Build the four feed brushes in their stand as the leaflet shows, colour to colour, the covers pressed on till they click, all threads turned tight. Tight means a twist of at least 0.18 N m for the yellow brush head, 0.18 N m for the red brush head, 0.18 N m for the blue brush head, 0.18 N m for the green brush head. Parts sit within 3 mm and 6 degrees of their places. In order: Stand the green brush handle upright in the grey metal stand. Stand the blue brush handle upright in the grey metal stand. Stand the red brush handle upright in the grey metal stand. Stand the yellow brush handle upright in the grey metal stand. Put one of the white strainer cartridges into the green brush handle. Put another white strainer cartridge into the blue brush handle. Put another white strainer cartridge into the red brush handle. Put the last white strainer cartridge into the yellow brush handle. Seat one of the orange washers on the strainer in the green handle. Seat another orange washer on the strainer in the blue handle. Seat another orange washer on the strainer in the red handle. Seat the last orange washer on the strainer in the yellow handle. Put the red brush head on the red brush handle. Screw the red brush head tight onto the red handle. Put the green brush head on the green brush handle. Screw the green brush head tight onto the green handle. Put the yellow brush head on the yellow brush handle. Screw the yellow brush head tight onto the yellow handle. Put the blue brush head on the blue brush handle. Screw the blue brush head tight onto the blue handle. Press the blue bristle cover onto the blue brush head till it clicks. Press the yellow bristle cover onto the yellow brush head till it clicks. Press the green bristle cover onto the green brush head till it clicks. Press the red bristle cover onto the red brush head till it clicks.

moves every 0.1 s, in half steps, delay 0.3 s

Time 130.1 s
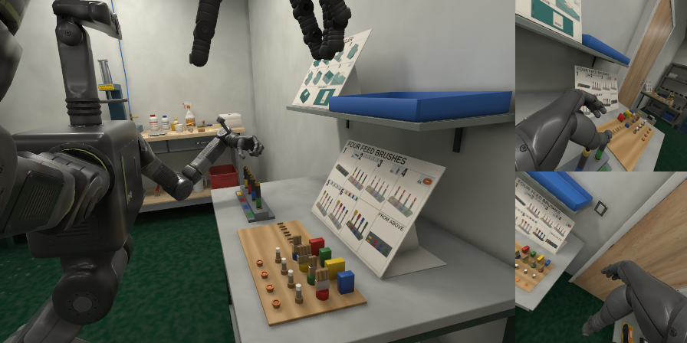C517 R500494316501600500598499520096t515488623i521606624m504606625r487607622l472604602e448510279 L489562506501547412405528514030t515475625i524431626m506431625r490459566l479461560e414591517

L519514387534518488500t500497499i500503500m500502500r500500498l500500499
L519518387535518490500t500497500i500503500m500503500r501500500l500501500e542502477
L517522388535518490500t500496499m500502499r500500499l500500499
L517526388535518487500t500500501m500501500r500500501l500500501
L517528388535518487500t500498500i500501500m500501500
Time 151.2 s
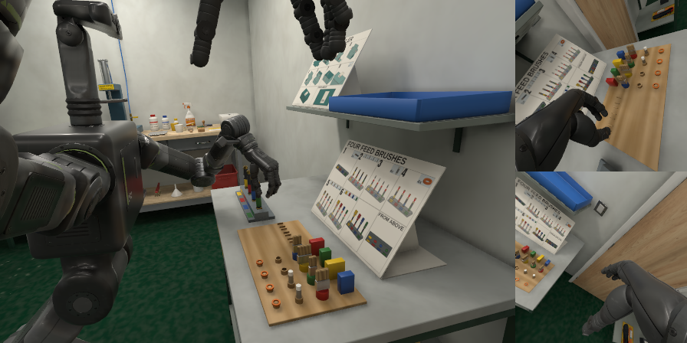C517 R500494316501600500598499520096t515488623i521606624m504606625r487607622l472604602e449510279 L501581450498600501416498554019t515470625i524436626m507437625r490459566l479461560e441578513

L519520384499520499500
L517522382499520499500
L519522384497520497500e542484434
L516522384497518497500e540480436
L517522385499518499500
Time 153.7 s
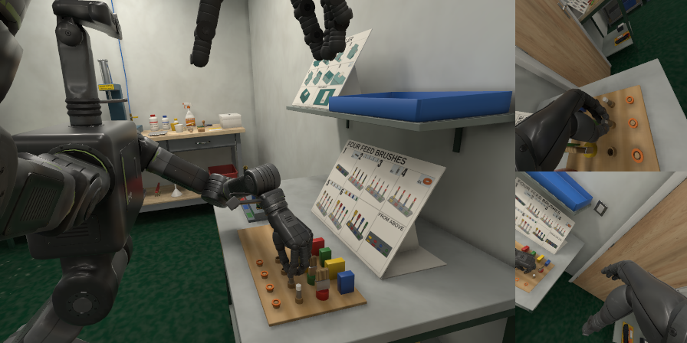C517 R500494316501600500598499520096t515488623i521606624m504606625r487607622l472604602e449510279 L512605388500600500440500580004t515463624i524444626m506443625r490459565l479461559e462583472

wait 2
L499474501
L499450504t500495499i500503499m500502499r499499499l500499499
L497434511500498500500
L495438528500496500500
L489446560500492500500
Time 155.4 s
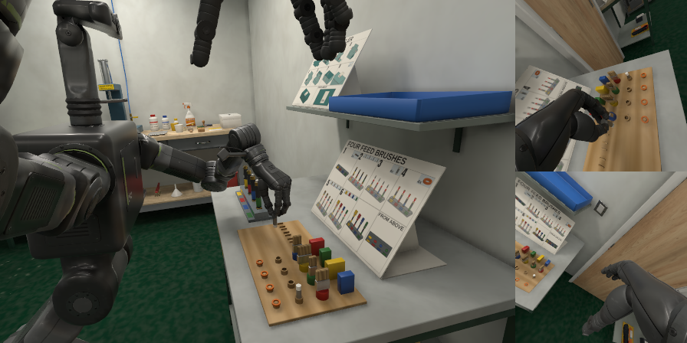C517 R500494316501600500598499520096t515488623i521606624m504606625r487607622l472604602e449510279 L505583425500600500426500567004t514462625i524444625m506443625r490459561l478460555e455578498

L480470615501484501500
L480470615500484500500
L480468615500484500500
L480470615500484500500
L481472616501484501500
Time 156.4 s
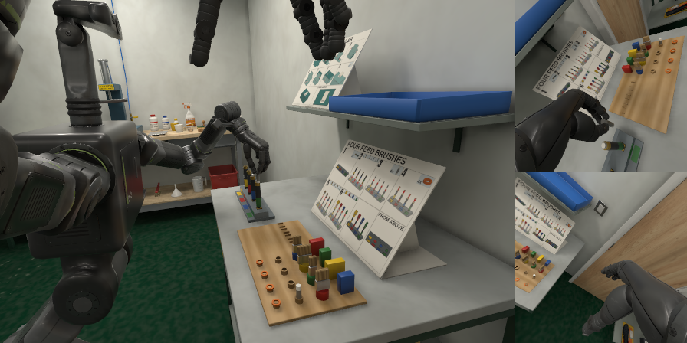C517 R500494316501600500598499520096t515488623i521606624m504606625r487607622l472604602e449510279 L495569480500600500411500545004t514462625i524444625m506443625r490459561l478460555e425567530

L481498616500484500500
L480500618501482501500
L481500613501484501500
L484508594501488501500
L488514569501490499500
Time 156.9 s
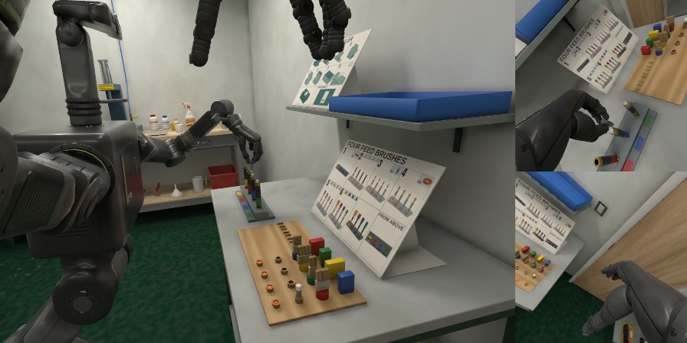C517 R500494316501600500598499520096t515488623i521606624m504606625r487607622l472604602e449510279 L490567509500600500405500532004t514462625i524444625m506443625r490459561l478460555e405560537

L493514535
hold
hold
hold
hold
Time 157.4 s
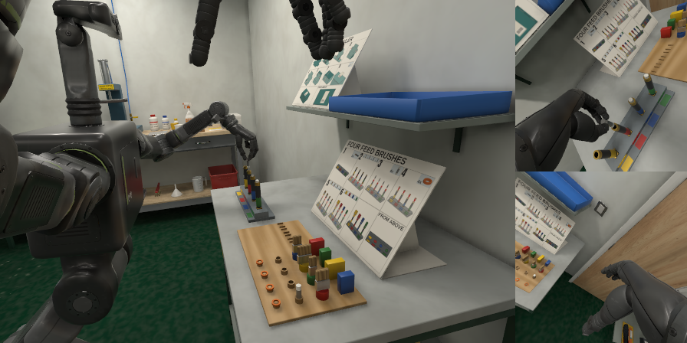C517 R500494316501600500598499520096t515488623i521606624m504606625r487607622l472604602e449510279 L486569529500600500403500522004t514462625i524444625m506443625r490459561l478460555e394556539

hold
hold
Lt502495498
hold
hold
hold
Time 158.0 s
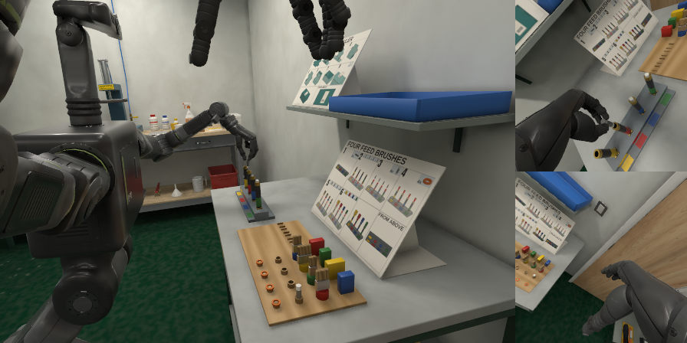C517 R500494316501600500598499520096t515488623i521606624m504606625r487607622l472604602e449510279 L486569529500600500403500522004t514462625i524444625m506443625r490459561l478460555e394555539

L500510500501500496500
L499518499500500492500
L497522500
L500516500500500497500
L500520500t500496499
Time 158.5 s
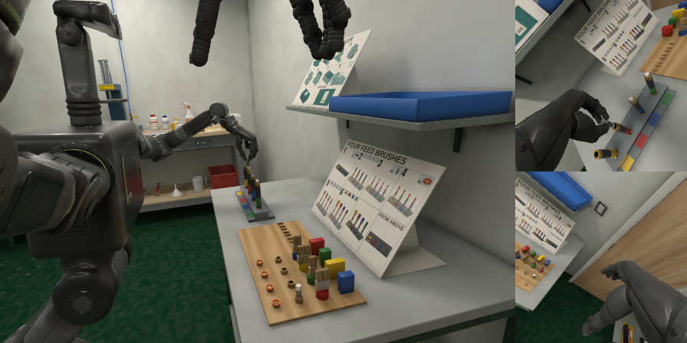C517 R500494316501600500598499520096t515488623i521606624m504606625r487607622l472604602e448510279 L486570529502600501403502522003t515462624i524444625m506443625r490459561l478460555e393556539

L501526499
L500528500
L500526500
L500522500
L500516500
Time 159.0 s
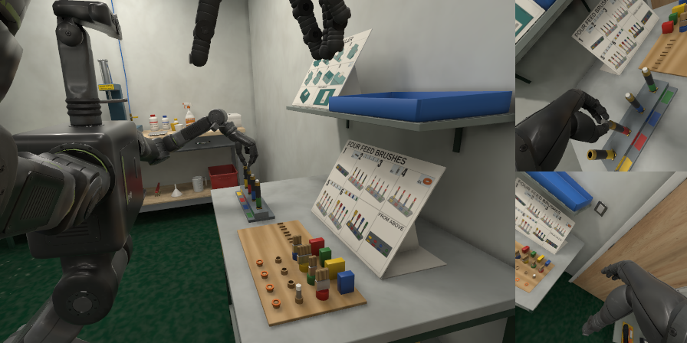C517 R500494316501600500598499520096t515488623i521606624m504606625r487607622l472604602e449510279 L486576529504600501403504522004t515462624i524444625m506443625r490459561l478460555e390559538

hold
hold
hold
L501500499t500498500i499501500m500501500
Lt501500500i500501500m500501500
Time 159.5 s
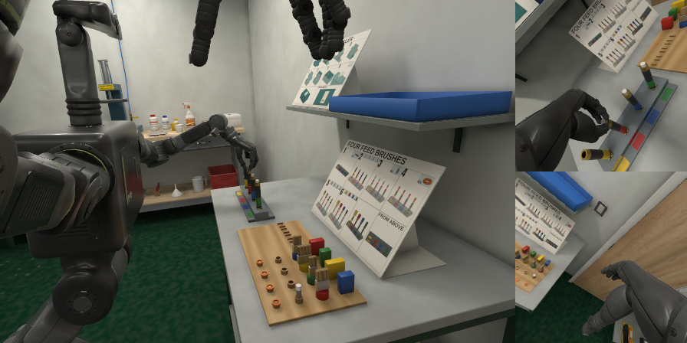C517 R500494316501600500598499520096t515488623i521606624m504606625r487607622l472604602e449510279 L486580529504600501403504522004t515462624i524444625m506443625r490459561l478460555e389561537

Lt500501500i500499500m500499500
Lt500502500i500498500m500498500
Lt500502500i500497500m500497500
Lt500503500i500497500m500497500
Lt500504500i500495500m500496500r500500502l500500502
hold
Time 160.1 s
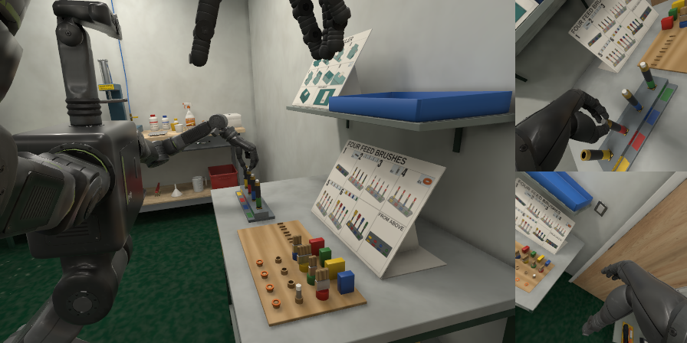C517 R500494316501600500598499520096t515488623i521606624m504606625r487607622l472604602e449510279 L486580529504600501403504522007t515464625i524442626m506442626r490459561l478460555e389561537

Lr500500502
Lr500500502l500500502
Lr500500502
Lr500500502
Ll501501501
Lr500501501
Lr500501501
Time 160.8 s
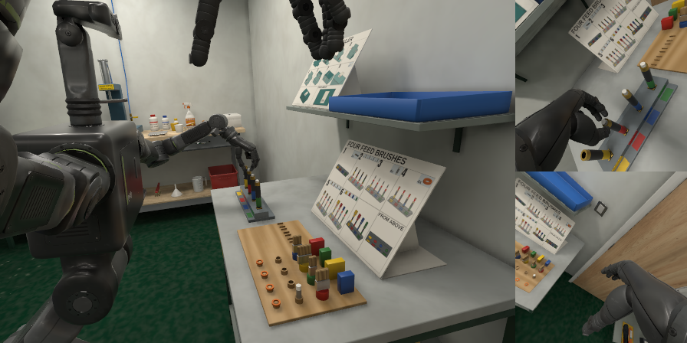C517 R500494316501600500598499520096t515488623i521606624m504606625r487607622l472604602e449510279 L486580529504600501403504522017t515469625i524437626m506437626r490459565l478460558e389561537

Ll500501501
hold
L501494499t500502500i500499500m500499500
L503474491
L504456479500504500500
L511458446500508500500
L516476412500512500500
L520492391500514500500
L521498384500514500500
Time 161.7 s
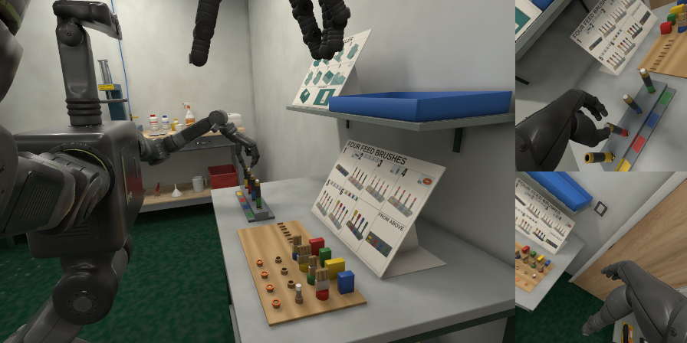C517 R500494316501600500598499520096t515488623i521606624m504606625r487607622l472604602e449510279 L486575526504600501403504524019t515470625i524436626m506436626r490460566l478461560e391559538

L521502381499516501500
L521504378499516501500
L521506381499516501500
L521506381500514500500
L520510382500516500500
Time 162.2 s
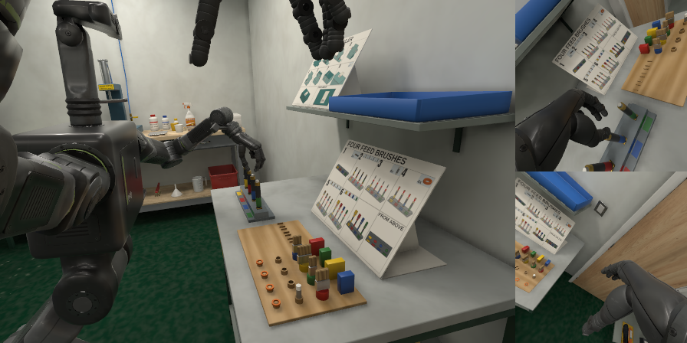C517 R500494316501600500598499520096t515488623i521606624m504606625r487607622l472604602e449510279 L491574500504600500406503535019t515471625i524436626m506436626r490460566l478461560e404563537

L520514382500516500500
L520516382499516501500
L520516385499514501500
L519518384499514501500
L519520384500516500500
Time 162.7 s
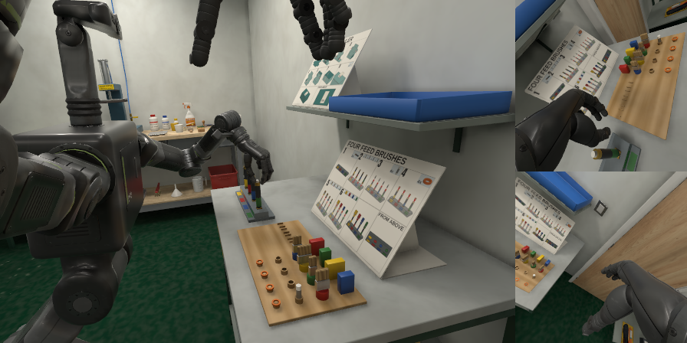C517 R500494316501600500598499520096t515488623i521606624m504606625r487607622l472604602e449510279 L497576470503600500412502547019t515471625i524436626m506436626r490460566l478461560e425571528

L519520384500516500500
L520518385500516500500
L519518384497514500500
L519518387499514499500
L517518385500516500500
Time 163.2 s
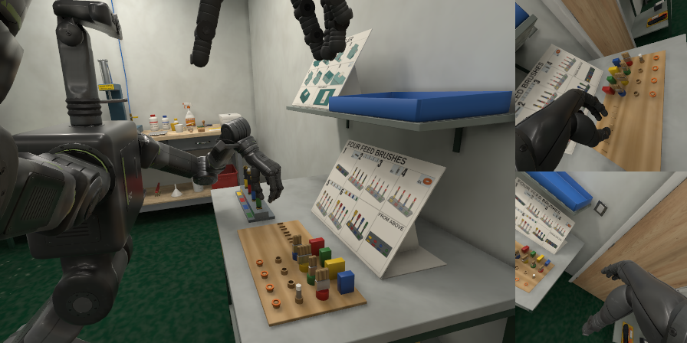C517 R500494316501600500598499520096t515488623i521606624m504606625r487607622l472604602e449510279 L502581442501600500419501558019t515471625i524436626m506436626r490460566l478461560e444576512

L519518387500516500500
L519518387500516500500
L519518384499514499500
L519516384499514499500
L519518384497516500500
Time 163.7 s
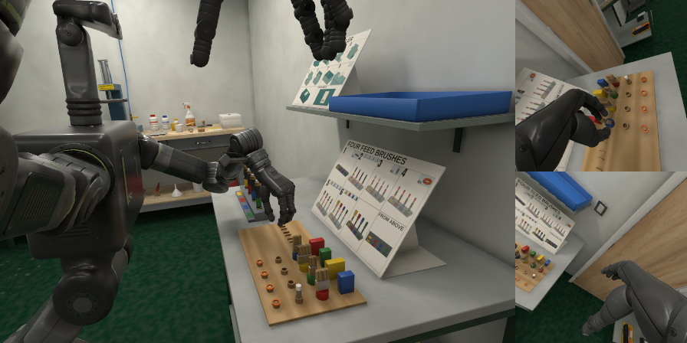C517 R500494316501600500598499520096t515488623i521606624m504606625r487607622l472604602e449510279 L507586413500600500427500568019t515471625i524436626m506436626r490460566l478461560e459578492

L517520385499516501500e527480412
L517522391500514500500e530460429
L513530418499510499500e525458454
L509536450499506499500e515472479
L504528479e504490493
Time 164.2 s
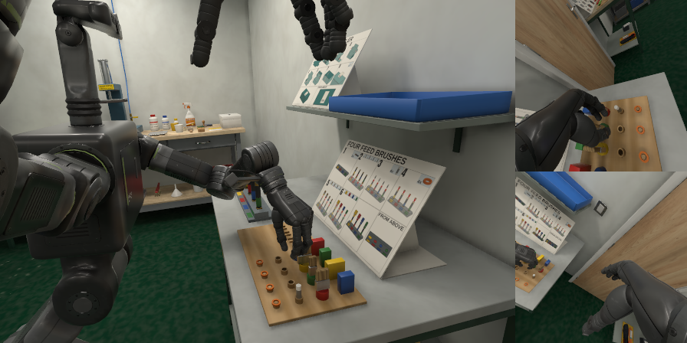C517 R500494316501600500598499520096t515488623i521606624m504606625r487607622l472604602e449510279 L512591384499600500437499577019t515471625i524436626m506436626r490460566l478461560e467576470

Le501498499
L499500501
hold
hold
hold
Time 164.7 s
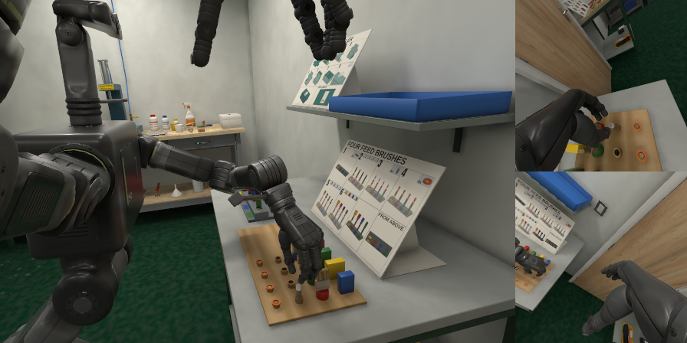C517 R500494316501600500598499520096t515488623i521606624m504606625r487607622l472604602e449510279 L514597374500600500440500580019t515471625i524436626m506436626r490460566l478461560e470570464

hold
L499496504
hold
hold
L497498503
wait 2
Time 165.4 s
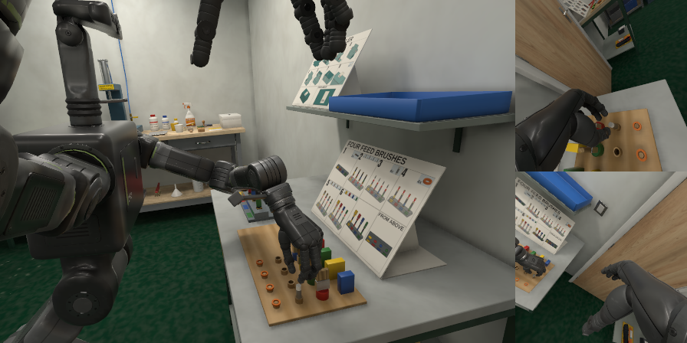C517 R500494316501600500598499520096t515488623i521606624m504606625r487607622l472604602e449510279 L514597375500600500440500580019t515471625i524436626m506436626r490460566l478461560e470570464

L499520501e500496506
L499538501t500496500i500504500m500503500e500494511
L500540503t500493500i500506500m500506500e500494511
L499528501i499506500e501496507
Lt500494500i499507500m500506500e501498501
L499504501t500494500i500506500m500506500
Lt500499499i500504499m500506499
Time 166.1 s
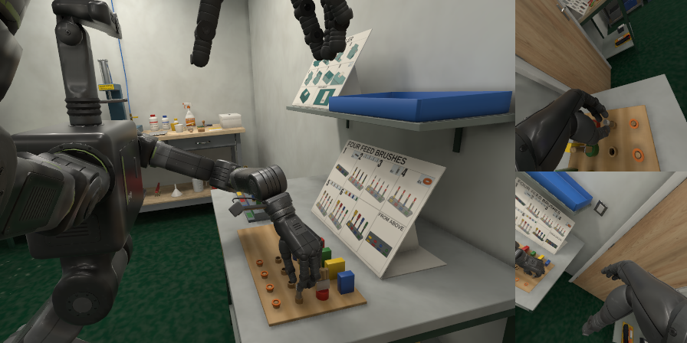C517 R500494316501600500598499520096t515488623i521606624m504606625r487607622l472604602e449510279 L514604375500600500439500580010t515466625i524440626m506440626r490460566l478461560e470569466

Lt501495498m500502498l501499499
Lt501493497r500500498l501499498
Li499502499r500500497l501500497
Lr500500497l500500497
Lt500495499r500500497
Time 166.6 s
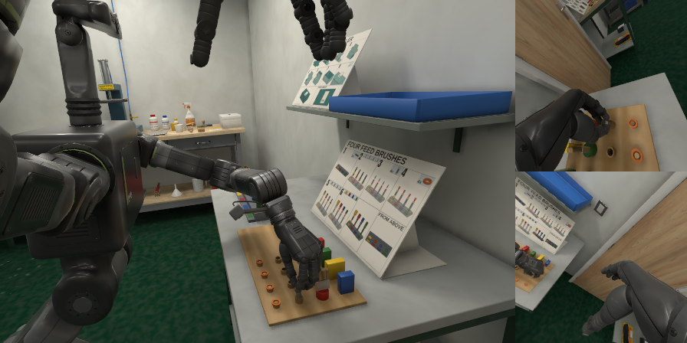C517 R500494316501600500598499520096t515488623i521606624m504606625r487607622l472604602e449510279 L514605375500600500439500580004t515464625i524445626m506445625r490460566l479461559e471569466

hold
L497484503e509480503
L497460503e516462507
L499440510r500499499l500499499e514460508
L495434523500498500500
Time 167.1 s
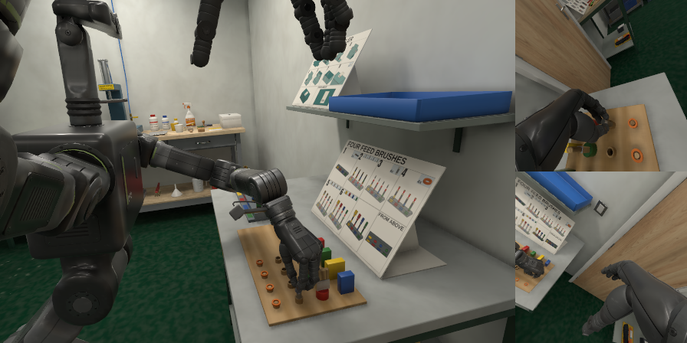C517 R500494316501600500598499520096t515488623i521606624m504606625r487607622l472604602e449510279 L514605375500600500439500580004t515463625i524444626m506444625r490460562l479461556e471569466

L491440550500494500500
L484452582500490500500
L481464608500488500500
L479468619499488501500
L477470620499488501500
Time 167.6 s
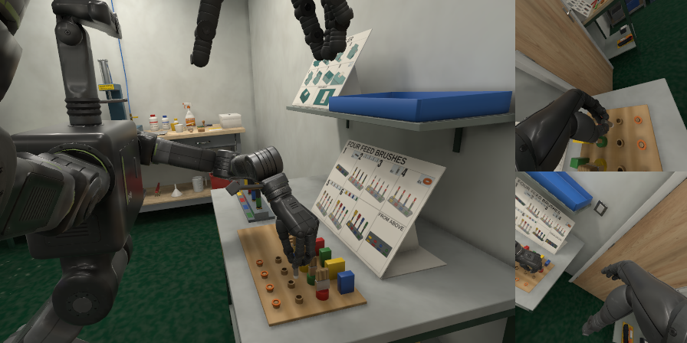C517 R500494316501600500598499520096t515488623i521606624m504606625r487607622l472604602e449510279 L513592381500600500437500578004t515463625i524444626m506444625r490459561l478460555e473562471

L477472620501486501500
L477472620501486501500e456484597
L477472620501486501500
L479470622500486500500
L477470623501486501500
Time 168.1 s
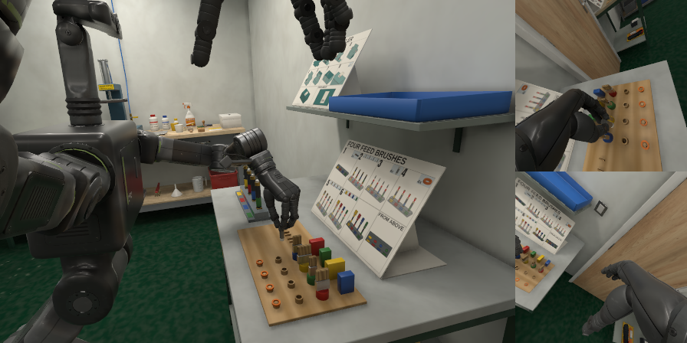C517 R500494316501600500598499520096t515488623i521606624m504606625r487607622l472604602e448510279 L508585409500600500429500571004t515463625i524444626m506444625r490459561l478460555e466561495

L477470623501486501500
L477470620501486501500
L479472619499486501500
L479472619499486501500
L479472619501488501500
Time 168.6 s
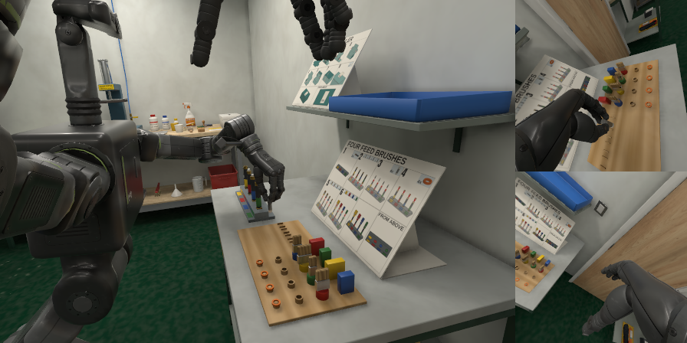C517 R500494316501600500598499520096t515488623i521606624m504606625r487607622l472604602e448510279 L502578438500600500421500562004t515463625i524444626m506444625r490459561l478460555e450557517

L479470622501488501500t502495498i499504499
L479472622500486500500
L480474623500486500500e404466543
L477480620501486501500
L479484622501486501500
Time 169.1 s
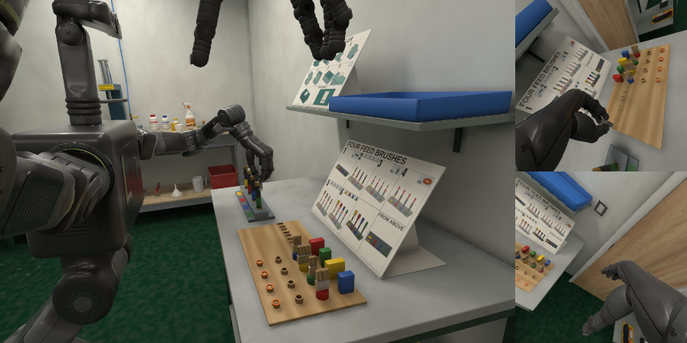C517 R500494316501600500598499520096t515488623i521606624m504606625r487607622l472604602e448510279 L497571467500600500415500552004t515463624i524444626m506444625r490459561l478460555e430552533

L479490622500486500500
L480496623500486500500
L479498625500486500500
L479500622501486501500
L480500623501486501500
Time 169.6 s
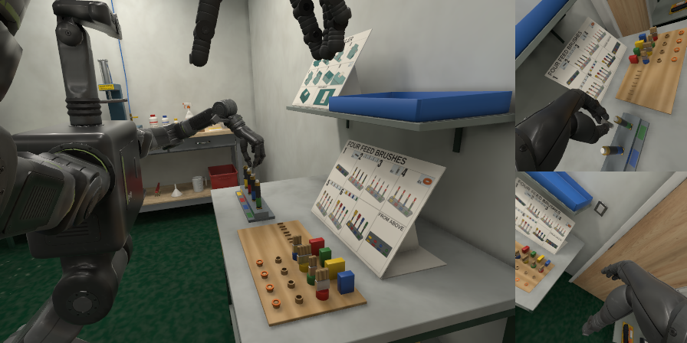C517 R500494316501600500598499520096t515488623i521606624m504606625r487607622l472604602e448510279 L491567497500600500409500542004t515463624i524444626m506444625r490459561l478460555e407544541

L480500620500486500500
L479502622500486500500
L479502622500486500500
L481506611501488501500
L485510589501490501500
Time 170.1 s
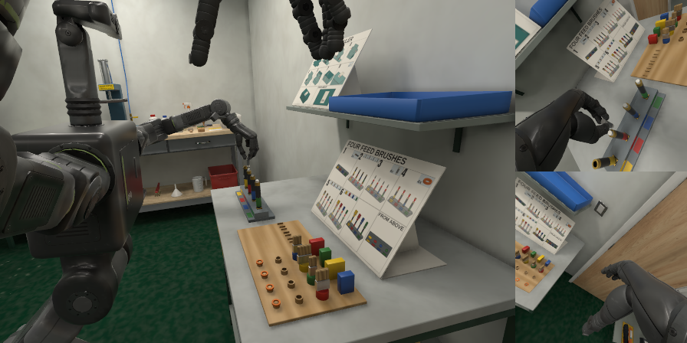C517 R500494316501600500598499520096t515488623i521606624m504606625r487607622l472604602e448510279 L486567527500600500405500531004t515463624i524444626m506444625r490459561l478460555e390538542

L491512558501492501500
L496508527
hold
L501498499501500499500
hold
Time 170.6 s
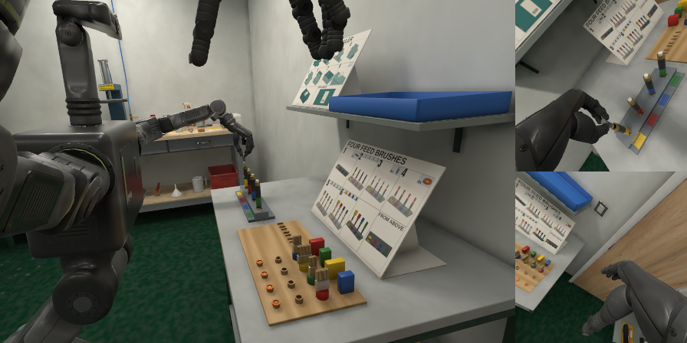C517 R500494317501600500598499520096t515488623i521606624m504606625r487607622l472604602e448510279 L482569549499600500403499522004t515463624i524444626m506444625r490459561l478460555e386536541

hold
hold
Lt500495499
L501500499
L503500497
hold
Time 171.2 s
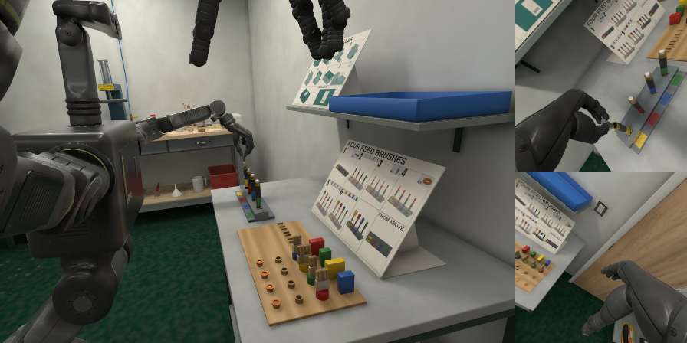C517 R500494316501600500598499520096t515488623i521606624m504606625r487607622l472604602e448510279 L482569549500600500403500522004t515463624i524444626m506444625r490459561l478460555e385536541

hold
hold
L501506499496500499500
L500514500491500497500
L500518500
L500518500
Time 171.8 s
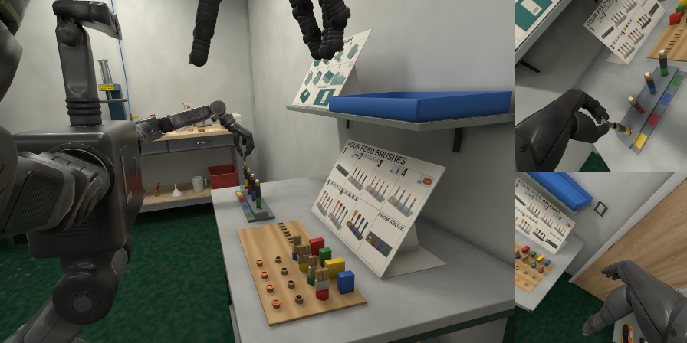C517 R500494316501600500598499520096t515488623i521606624m504606625r487607622l472604602e448510279 L482570549500600500402500522004t515463624i524445626m506444625r490459561l478460555e385536541

L501520499
L500526500
L500528500
L501528499
L501520499
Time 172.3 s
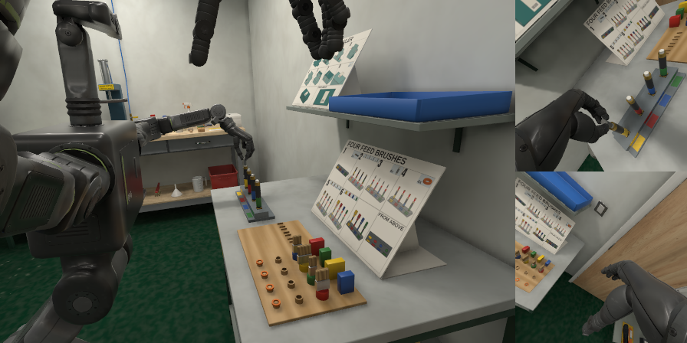C517 R500494316501600500598499520096t515488623i521606624m504606625r487607622l472604602e448510279 L482574549501600496403502522004t515463624i524445626m506444625r490459561l478460555e384535541

L501514499
hold
L501502499
hold
hold
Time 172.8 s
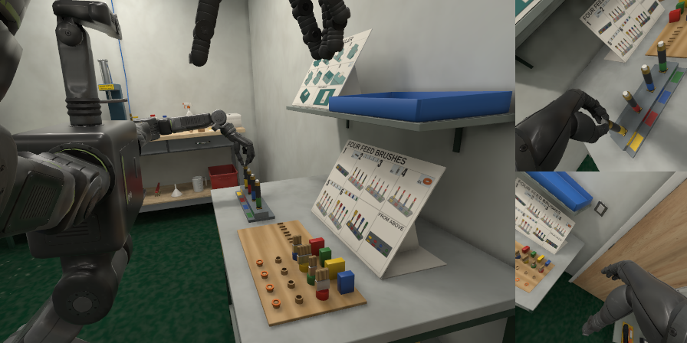C517 R500494316501600500598499520096t515488623i521606624m504606625r487607622l472604602e448510279 L482580549501600496403502522004t515463624i524445626m506444625r490459561l478460555e384535541

Lt501497499i500502499m500501500
Lt501500500i500500501m500501500
Lt500501500i500499500m500499500
Lt500502500i499498500m500498500
Lt500502500i500498499m500497500
Lt500503500i500497500m500497500
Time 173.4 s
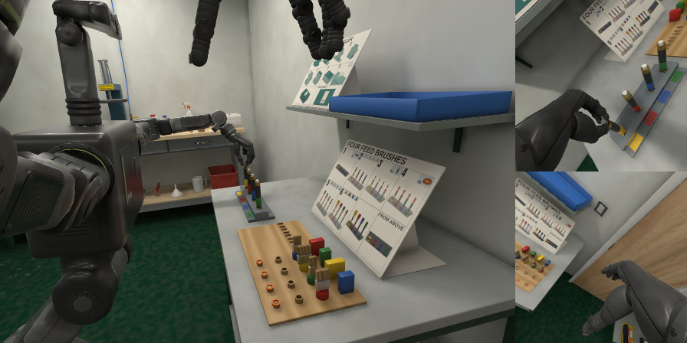C517 R500494316501600500598499520096t515488623i521606624m504606625r487607622l472604602e448510279 L482580548501600496403502522005t515463625i524444626m506444626r490459561l478460555e384535541

Lt500504500i500494500m500496500r500500502l500500502
Li500495500r500501503
Lr500501503
Lm500499500r500500502l500500502
Lr500500502
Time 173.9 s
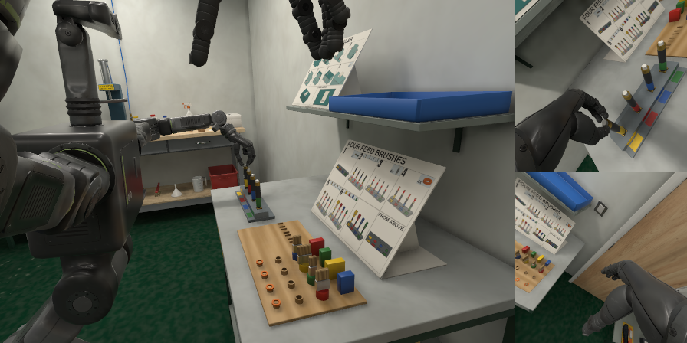C517 R500494316501600500598499520096t515488623i521606624m504606625r487607622l472604602e448510279 L482580548501600496403502522013t515467625i524440626m506440625r490459561l478460555e384535541

Lr500500502
Ll501501501
Ll501501501
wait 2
L500476492t500505500i500496500m500495500
L501456479
L505454446500504500500
L508472412
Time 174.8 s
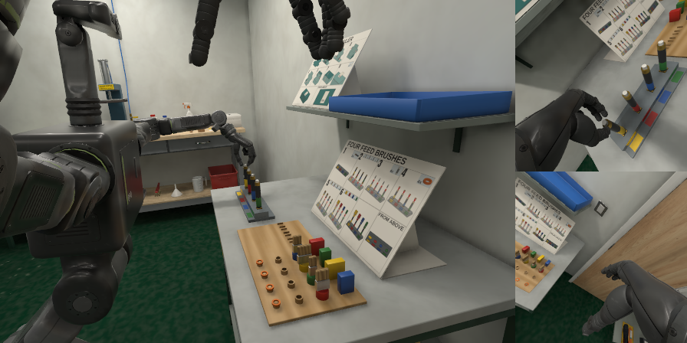C517 R500494316501600500598499520096t515488623i521606624m504606625r487607622l472604602e448510279 L482580548501600496403502522017t515469625i524437626m507437626r490460566l479461559e384535541

L510490390501506501500
L509496385501506501500
L509500383500508500500
L510502381500506500500
L510502381500506500500
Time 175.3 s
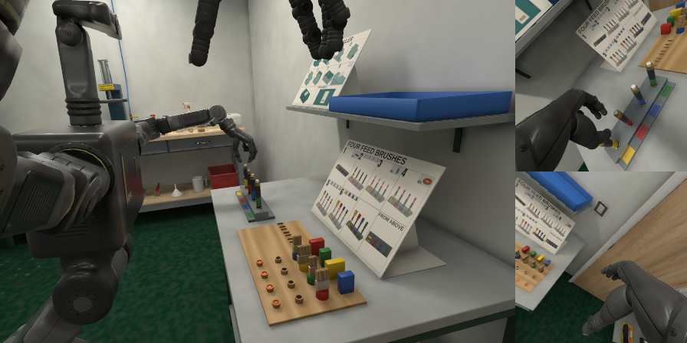C517 R500494316501600500598499520096t515488623i521606624m504606625r487607622l472604602e448510279 L483573534501600497403501524026t515474625i524433626m507432626r490460566l479461559e384535541

L509502380500506500500e548524502
L509502383500506500500e559526499
L509504383500506500500e571530496
L509512383500508500500e581538492
L509518383500508500500
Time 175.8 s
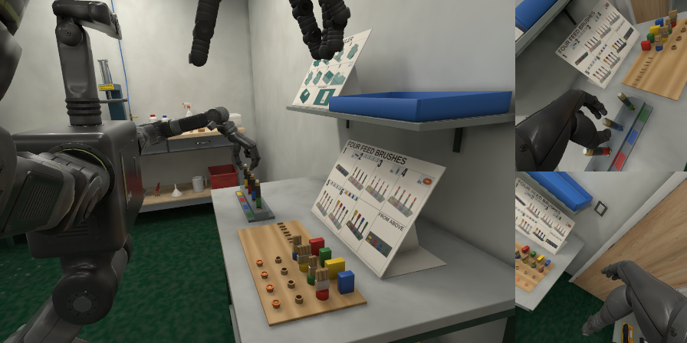C517 R500494316501600500598499520096t515488623i521606624m504606625r487607622l472604602e448510279 L486574505500600498405501530026t515474625i524433626m507432626r490460566l479461559e392540542

L510526387500506500500
L509532388500506500500
L507538390500506500500
L507540390500506500500
L507542390500506500500
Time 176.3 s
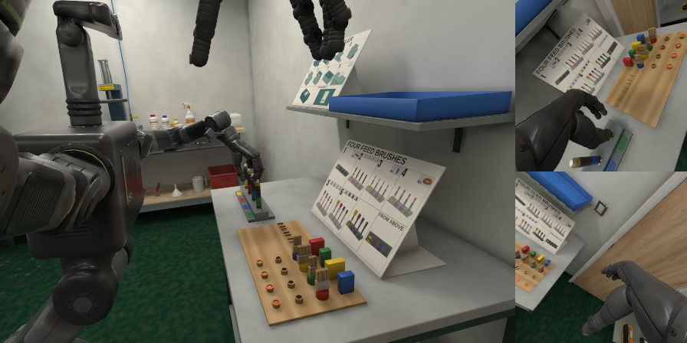C517 R500494316501600500598499520096t515488623i521606624m504606625r487607622l472604602e449510279 L488577476500600498406501535026t515474625i524433626m507432626r490460566l479461559e411549539

L507540392500506500500
L507540392501506499500
L507540390501506499500e583540424
L507542390500508500500
L506542391500508500500
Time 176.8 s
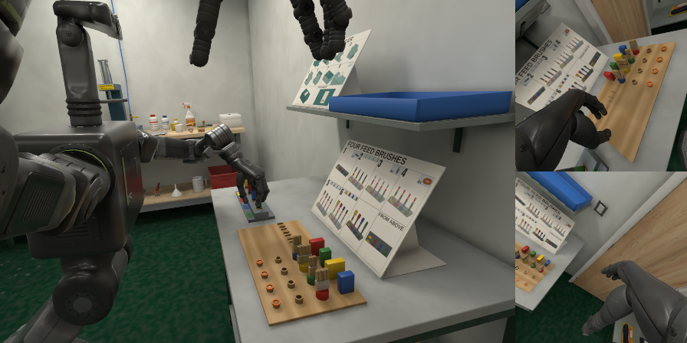C517 R500494316501600500598499520096t515488623i521606624m504606625r487607622l472604602e449510279 L490587449500600499408500540026t515474625i524433626m507432626r490460566l479461559e434561528

L506542394500506500500
L506542397501506499500
L506542419
L502540446
L500526475499502499500
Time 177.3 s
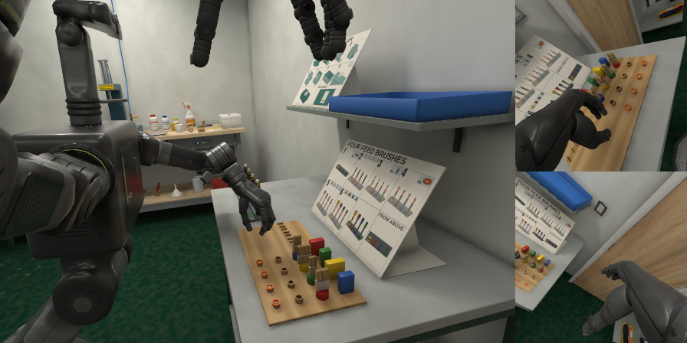C517 R500494316501600500598499520096t515488623i521606624m504606625r487607622l472604602e449510279 L493597422499600500411500545026t515474625i524433626m507432626r490460566l479461559e452571508

hold
hold
hold
hold
hold
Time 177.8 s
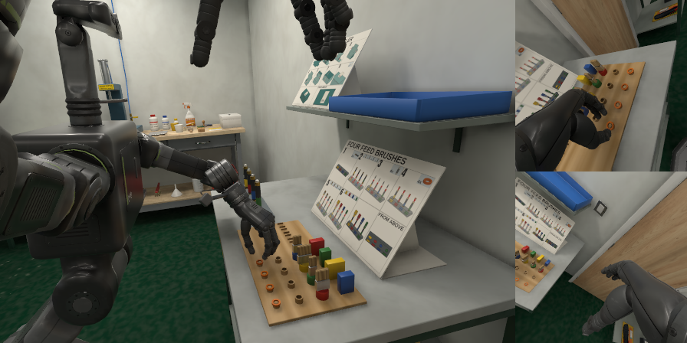C517 R500494316501600500598499520096t515488623i521606624m504606625r487607622l472604602e449510279 L494605409500600500412500547026t515474625i524433626m507432626r490460566l479461559e457576497

hold
L499498504
hold
hold
L499498501
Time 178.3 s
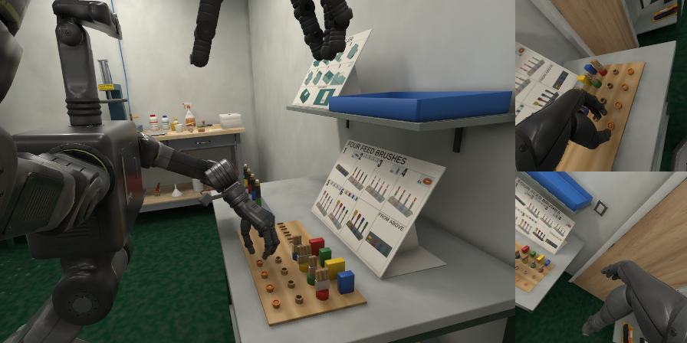C517 R500494316501600500598499520096t515488623i521606624m504606625r487607622l472604602e449510279 L494605410500600500412500547026t515474625i524433626m507432626r490460566l479461559e457576497

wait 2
L499518501
L499536501t500495500i500505500m500503500
L500542503t500493500i500507500m500506500e489514503
L500528503i500507500
L500512503t500495500i500507500m500506500
Lt500500499i500507500m500506500
